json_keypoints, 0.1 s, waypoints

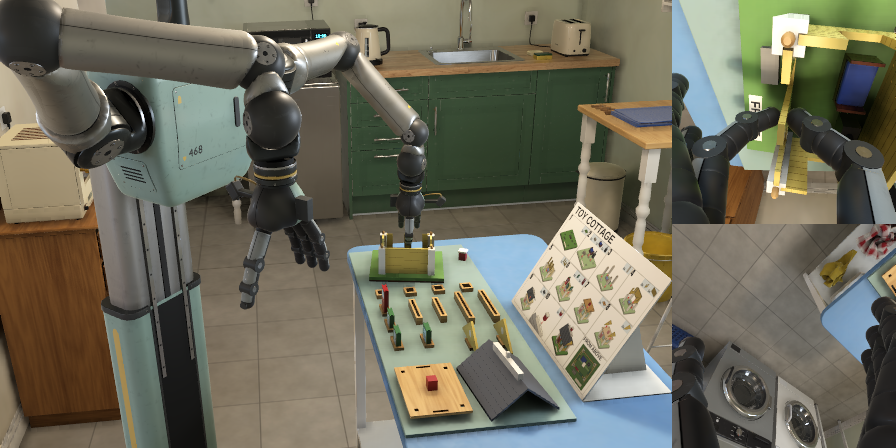R 496 -252 1242, 0 0 -100, 0 100 0, 126, tips 0 -75 145, 23 74 147, 0 74 147, -23 74 147. L 197 653 891, -8 10 -99, 48 -87 -13, 4, tips 0 12 145, 23 -78 145, 0 -10 146, -23 -77 145. Base. Camera 1115 -977 1722, -54 75 -39, 82 57 -3
{"right": {"points": [496.6, -252.0, 1362.2, 496.3, -325.2, 1242.3, 496.4, -179.1, 1242.2], "thumb": [0.0, -75.3, 145.1], "index": [23.0, 73.6, 146.7], "middle": [0.0, 73.6, 146.7], "ring": [-23.0, 73.6, 146.7]}, "left": {"points": [206.4, 641.1, 1009.5, 202.4, 643.0, 889.0, 191.0, 663.6, 892.1], "thumb": [0.0, 11.6, 144.6], "index": [23.0, -78.5, 145.0], "middle": [0.0, -9.9, 146.1], "ring": [-23.0, -77.2, 145.1]}, "base": [0.0, 0.0, 0.000]}

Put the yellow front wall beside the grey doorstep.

{"right": {"points": [496.0, -252.7, 1362.5, 495.9, -325.8, 1242.5, 495.9, -179.7, 1242.5]}, "left": {"points": [208.7, 636.6, 1024.5, 208.9, 632.5, 903.0, 190.2, 666.0, 908.0], "thumb": [0.0, 21.6, 144.6], "index": [23.0, -89.5, 139.0], "middle": [0.0, -19.0, 146.2], "ring": [-23.0, -89.7, 138.6]}, "base": [0.5, -0.5, 0.000]}
